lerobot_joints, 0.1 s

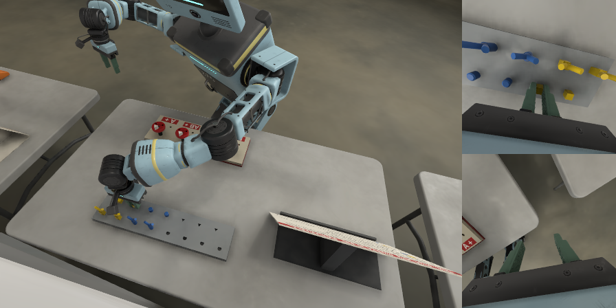R joints 132 80 -84 123 -81 102 -145, 400 -390 184, 0 -1 -100, 16 -99 1, 59. L joints 123 20 -105 57 -82 77 -114, 666 194 34, 1 1 -100, 50 -86 0, 13. Torso joints 318. Base. Camera 697 654 788, -46 -41 -79, -72 70 6
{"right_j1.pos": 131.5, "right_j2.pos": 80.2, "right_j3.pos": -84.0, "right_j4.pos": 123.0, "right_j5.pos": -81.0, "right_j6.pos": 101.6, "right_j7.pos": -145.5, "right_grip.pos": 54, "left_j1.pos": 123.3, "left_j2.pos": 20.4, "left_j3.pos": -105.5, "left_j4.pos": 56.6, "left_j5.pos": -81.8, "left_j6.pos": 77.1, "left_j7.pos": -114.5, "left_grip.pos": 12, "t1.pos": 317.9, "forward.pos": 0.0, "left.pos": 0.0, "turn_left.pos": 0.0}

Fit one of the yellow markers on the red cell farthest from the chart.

{"right_j1.pos": 131.5, "right_j2.pos": 80.2, "right_j3.pos": -84.0, "right_j4.pos": 123.0, "right_j5.pos": -81.0, "right_j6.pos": 101.6, "right_j7.pos": -145.5, "right_grip.pos": 54, "left_j1.pos": 124.5, "left_j2.pos": 20.9, "left_j3.pos": -105.1, "left_j4.pos": 57.7, "left_j5.pos": -81.5, "left_j6.pos": 78.2, "left_j7.pos": -113.9, "left_grip.pos": 0, "t1.pos": 318.0, "forward.pos": -0.1, "left.pos": 0.1, "turn_left.pos": 0.0}
